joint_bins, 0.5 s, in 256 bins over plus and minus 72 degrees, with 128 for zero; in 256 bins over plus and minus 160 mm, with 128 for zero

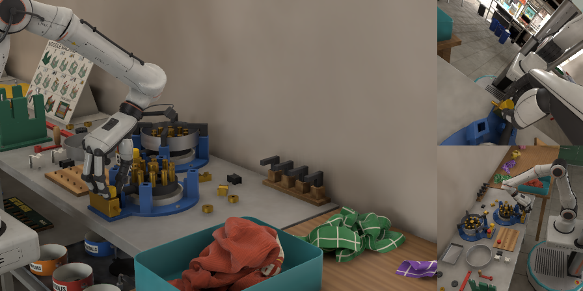R joints 7 17 110 -41 113 137, 405 -79 880, -5 1 -100, -100 1 5, 17, tips 23 47 175, 35 87 179, 7 85 177, -15 61 80, -31 59 73. Torso joints 436. Base. Camera -455 -1437 1513, 64 70 -31, 74 -68 -1

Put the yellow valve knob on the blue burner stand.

128 128 128 128 128 128 43 127 100 139 132 146 134 127 144 134 128 128 128 128 129 127 128 128 128 128
